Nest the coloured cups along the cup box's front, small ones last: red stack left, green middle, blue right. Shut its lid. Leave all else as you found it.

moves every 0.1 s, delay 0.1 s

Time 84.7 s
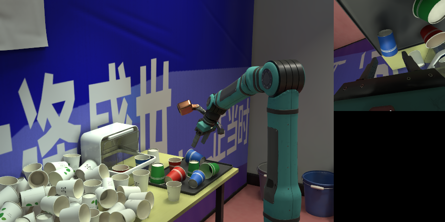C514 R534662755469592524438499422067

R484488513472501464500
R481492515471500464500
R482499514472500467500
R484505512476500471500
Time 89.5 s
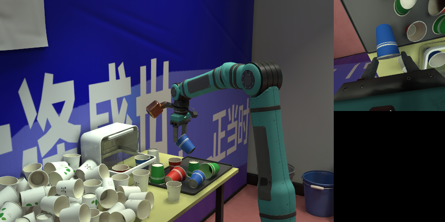C514 R511655752491599505448500414064

R466473464518490535500
R464479464517490535500
R463484466515491534500
R461489469513491532500
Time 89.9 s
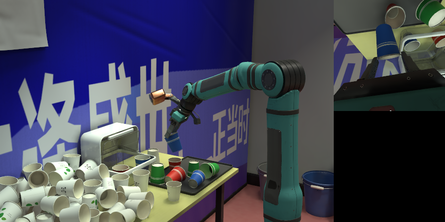C514 R499647740450584522459500409064

R455492472511492528500
R448495474509492524500
R444499479506494516500
R446502485503496509500
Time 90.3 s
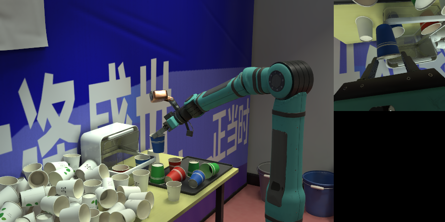C514 R483644731424560525469500405064

R457504491
R471504495
R486503497
hold
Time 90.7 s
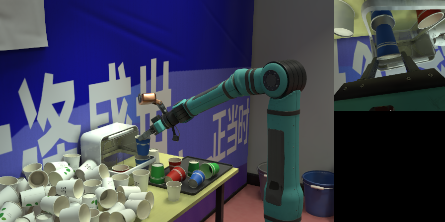C514 R469645728421556525471500404064

hold
hold
hold
R501507499
R501517499
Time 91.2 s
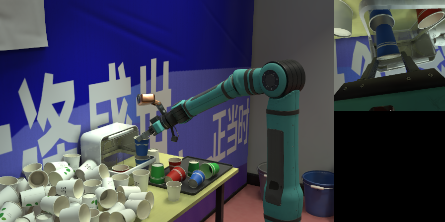C514 R468646728421556524471500404064

R501531499
R501539499
R501540500
R501535500
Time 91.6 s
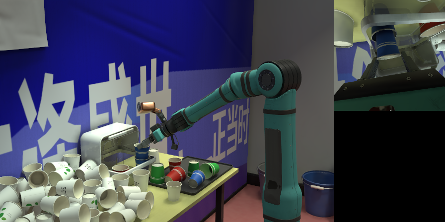C514 R468657728421556524471500404064

R501524499
R501516498
hold
R500502499
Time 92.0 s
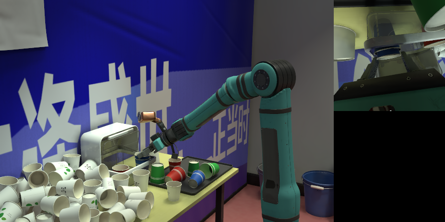C514 R468666728421556524471500404064

hold
hold
hold
R501498499500500500511
hold
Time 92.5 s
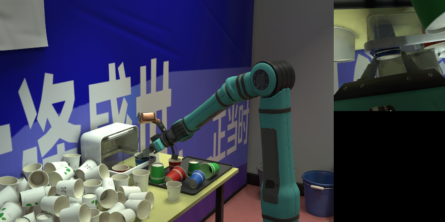C514 R468666728421556524471500404064

hold
hold
R500497499
R500490499
R502480499
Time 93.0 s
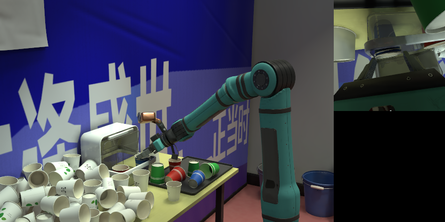C514 R468666728421556524471500404075

R508466498499500497500
R516457496497501492500
R525458495495504487500
R531465495494507483500
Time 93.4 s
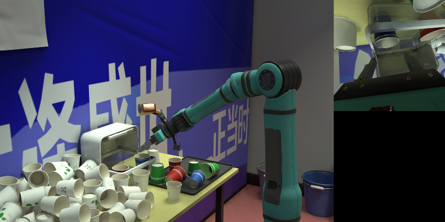C514 R471655727424561523470500404075

R535475496493512481500
R536482497492517480500
R537486497490522479500
R538489497488527479500
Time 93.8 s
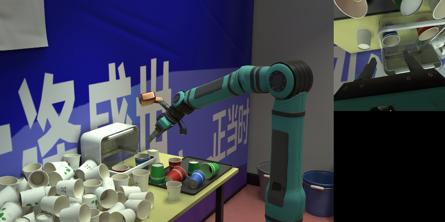C514 R483646726443578527456499410075

R538490496486531480500
R539491495485534482500
R538493494483536484500
R537494493482537486500
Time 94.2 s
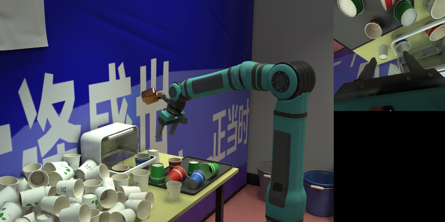C514 R496643725473592527427499432075

R536496492481539488500
R535497491480540490500
R532498491480540493500
R530499491480540496500
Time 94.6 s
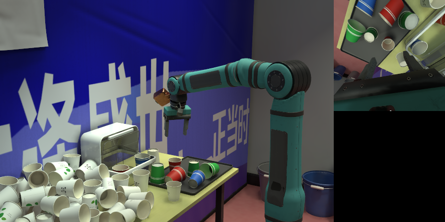C514 R509642723496599512404499473075

R528500491481540499500
R526501491481541501500
R524502493482541504500
R521502494482541506500
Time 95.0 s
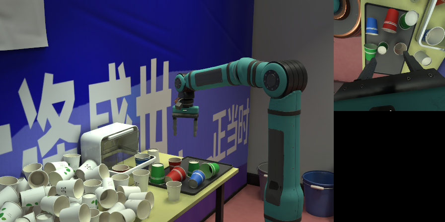C514 R518642720497599490403499523075

R518503495484541508500
R515504496484541510500
R512505497486540512500
R510505499487540514500
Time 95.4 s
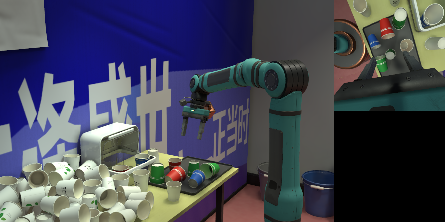C514 R525644719478595476426499567075

R507506500490540515500
R504507502492540516500
R501510503494540517500
R500512504496540518500
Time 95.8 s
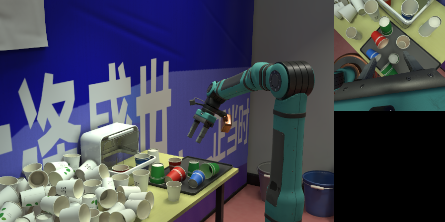C514 R527646719450585483467500594075

R499518505498537516500
R499523504500533514500
R499524503501522508500
R500521501501512504500
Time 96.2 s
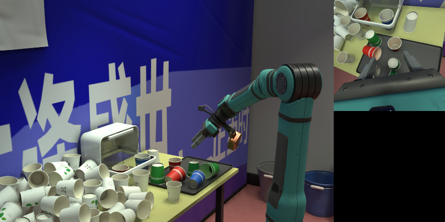C514 R526653721432573506510501599075

R501513500
hold
hold
hold
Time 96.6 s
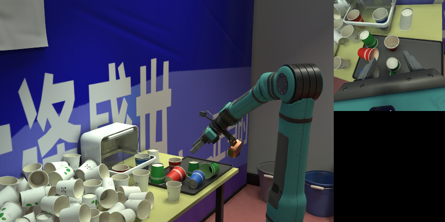C514 R526658722431572511517501599075

R500499499
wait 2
R501507499501500500491
R501516499
R501528499
R500534499
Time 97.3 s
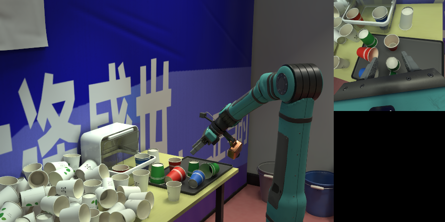C514 R526660722431572511516500599066

R500535499
R500530499
R501521499
R501513499
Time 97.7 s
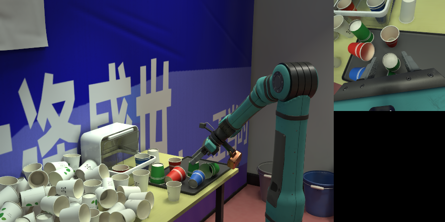C514 R526672722431572511516500599066

R501506499
hold
hold
hold
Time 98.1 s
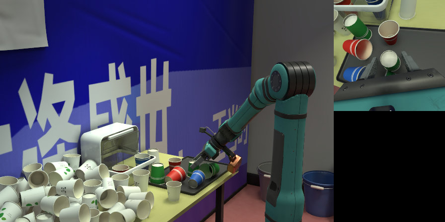C514 R526676722431572512516500599066

hold
R500498499500500500478
hold
hold
R501499499500500500494
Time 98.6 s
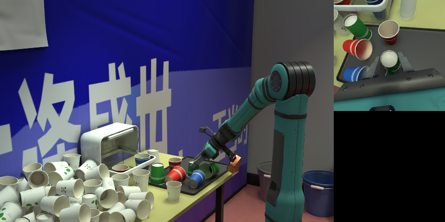C514 R526676722431572512516500599047

hold
hold
hold
hold
hold
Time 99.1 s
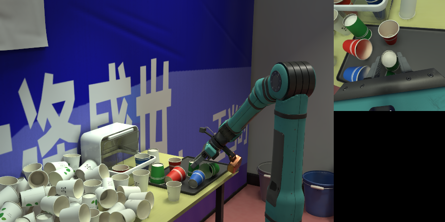C514 R526676722431572511516500599043

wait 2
R500490499
R500479499
R500459501500501498500
R501447504499501494500
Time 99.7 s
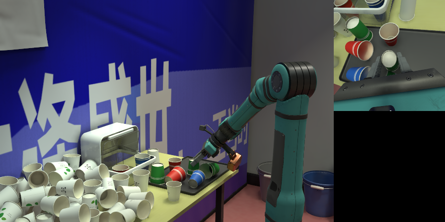C514 R526672722431572511516500599042

R501455514497503483500
R501475523494504472500
R501497531492506463500
R503510534490507459500
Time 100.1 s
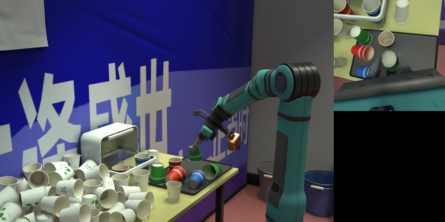C514 R526659727450586510520500598042

R504517535490507457500
R505520535489507456500
R504522534488506456500
R504522532486506456500
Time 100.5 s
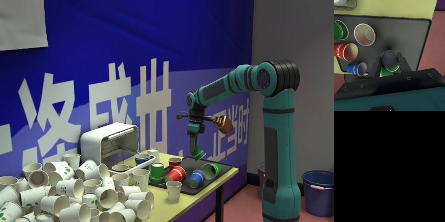C514 R528665739499600500529500596042

R504522531485506457500
R503521530484506457500
R503521528484506460500
R501521526485505463500
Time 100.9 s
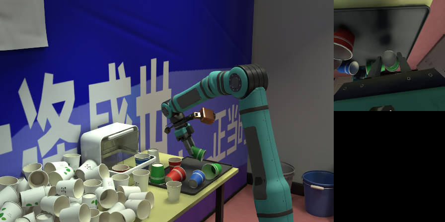C514 R529672751548586482536500593042

R501523520487504470500
R500524514490503478500
R501522507494502487500
R501516503497501494500
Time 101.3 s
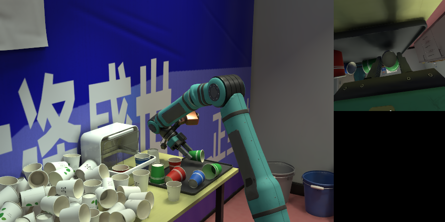C514 R529680758572561468541499591042

R501509500
hold
hold
hold
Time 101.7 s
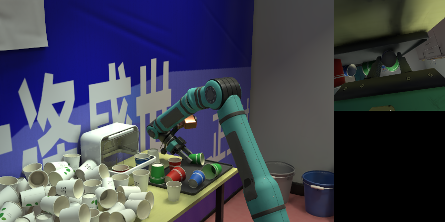C514 R529684759574558467541500591042

R500498499500500500519
hold
hold
hold
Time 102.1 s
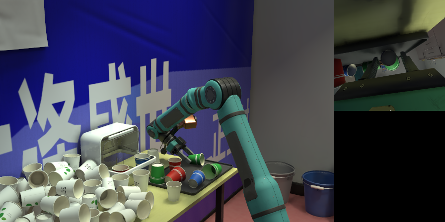C514 R529684759574558467541500591061

R501497499
R501490499
R501480498
R502461495500497501500
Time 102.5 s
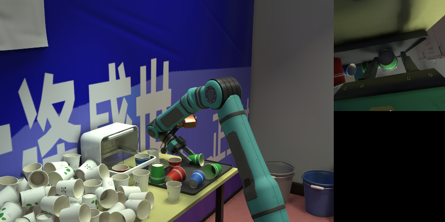C514 R529682759574558467541500591061

R503446491500493501500
R507437483500485501500
R512439474501478501500
R516451465501470502500
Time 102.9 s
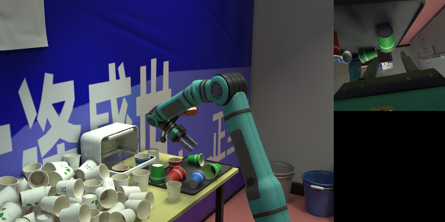C514 R530665755577559475531500595061

R518465458501464504500
R519480454500460505500
R519489452500458506500
R517497451499458506500
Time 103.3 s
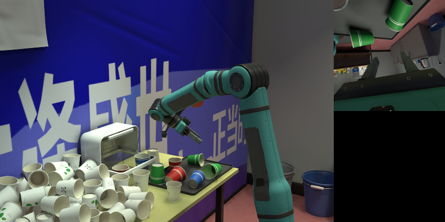C514 R536653741577563509488500599061

R515502450498458506500
R514507450498458505500
R512510450498459505500
R510514453498462504500
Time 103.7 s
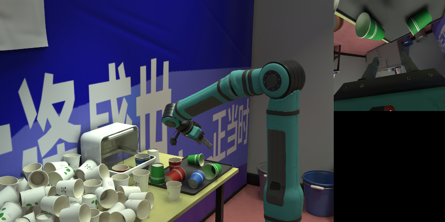C514 R542654724560568543441501581061

R507518459498468502500
R504519472499479501500
R502518485500489501500
R501511495
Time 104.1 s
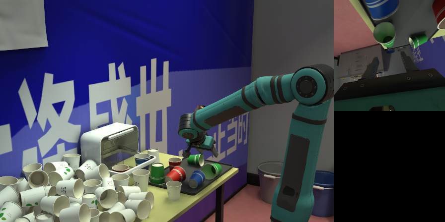C514 R544661711540569560416500555061

R501505498
hold
hold
hold
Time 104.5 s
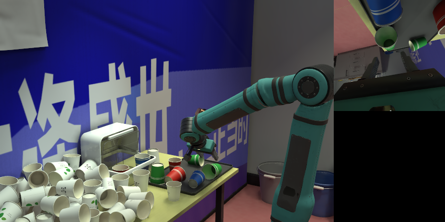C514 R544663710538570561415500553061

R501507500500500500524
R501516500
R500528501
R500534501
R500535500
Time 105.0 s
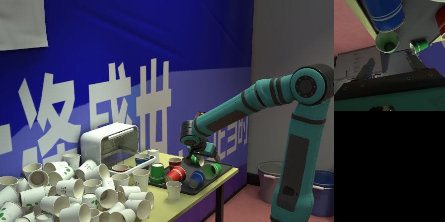C514 R544668710538570561415500553085

R501531499
R501521499
R501514499
hold
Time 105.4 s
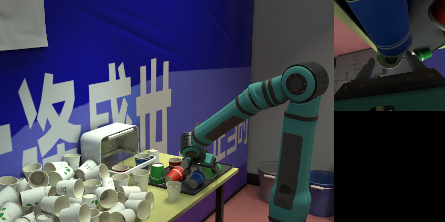C514 R544679711538570561415500553085

hold
hold
hold
hold
R501499500500500500478
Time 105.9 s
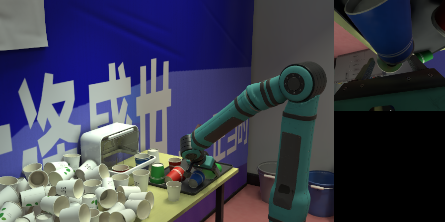C514 R544681711538570561415500553085

hold
hold
R500499499
hold
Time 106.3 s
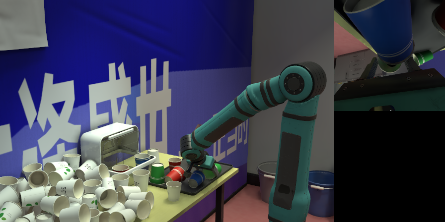C514 R544681711538570561415500553067

hold
hold
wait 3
R501491500
R499480499499501501500
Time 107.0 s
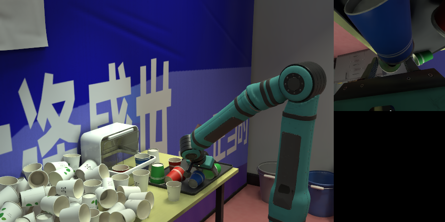C514 R544681711538570561415500553064

R493463499495502503500
R484451497491505506500
R473449495483510512500
R464453492478514517500
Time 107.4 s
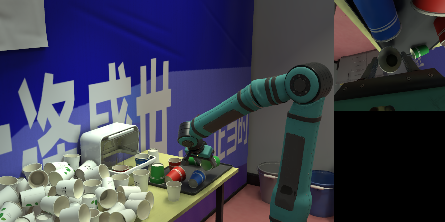C514 R541668710537575554417500556064

R459461491473517523500
R458466490472518526500
R458470490473518528500
R457472490474519529500
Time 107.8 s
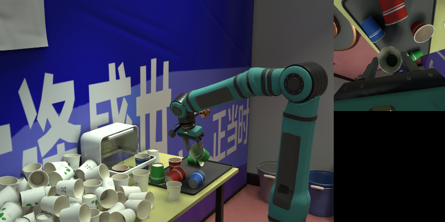C514 R527655707521595521430500572064

R454474491477520531500
R450476492479522532500
R444481494483524531500
R438486497486526528500
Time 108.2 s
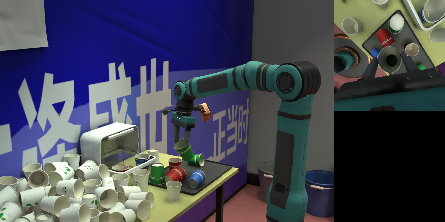C514 R510646704486599493450499587064

R431492501491528523500
R427496506494528518500
R424501509497526515500
R425503512498523513500
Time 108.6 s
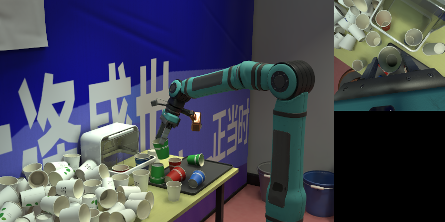C514 R486643705458590492481500598064

R431505513499517513500
R440505513499512512500
R457507510500507510500
R473508506
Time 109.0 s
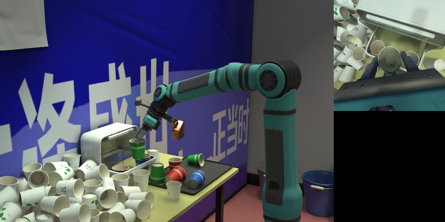C514 R463645710445583500500500600064

R487506502501501503500
hold
R499501499500500501500
hold
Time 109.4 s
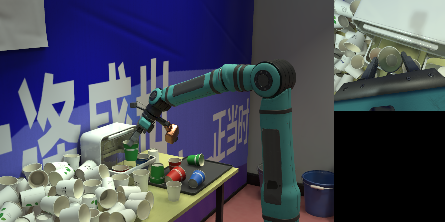C514 R458647711442581501502500600064

hold
hold
R501505499
R501513500
R501524500
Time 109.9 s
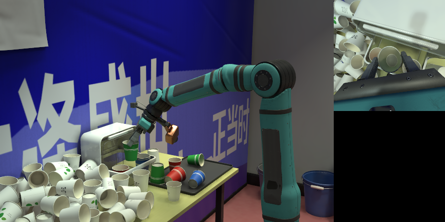C514 R458647711441581501502500600064

R500532499
R500536499
R501535499
R501531499
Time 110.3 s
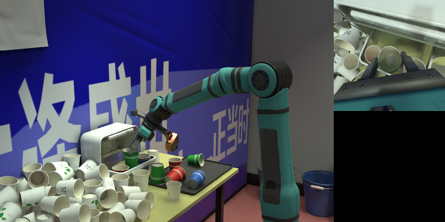C514 R458657711441581501502500600064

R501526499
R501518499
R501511499
hold
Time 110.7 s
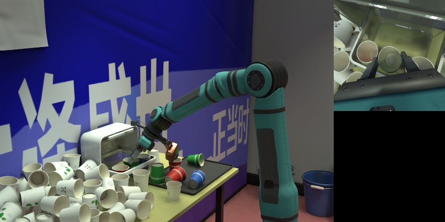C514 R458668711441581501502500600064

hold
hold
R500499499
hold
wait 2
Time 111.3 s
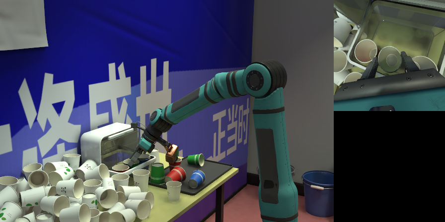C514 R458669711441581501502500600064

hold
R500499499500500500511
hold
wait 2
R501494499
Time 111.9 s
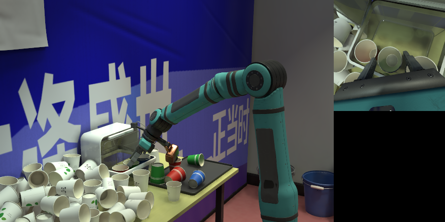C514 R458669711441581501502501600075

R501486498501500500500
R509474496501498501500
R522463492501494503500
R539459487500488506500
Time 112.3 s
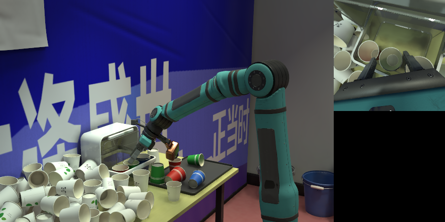C514 R459664710441581500501500600075

R552462482499481510500
R557473481498478512500
R555485482497477513500
R544497486497481511500
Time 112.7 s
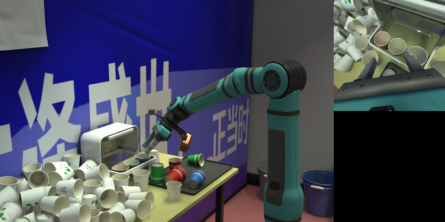C514 R476652705433573486479500598075

R528506491498487507500
R514508495499493504500
R505506497
hold
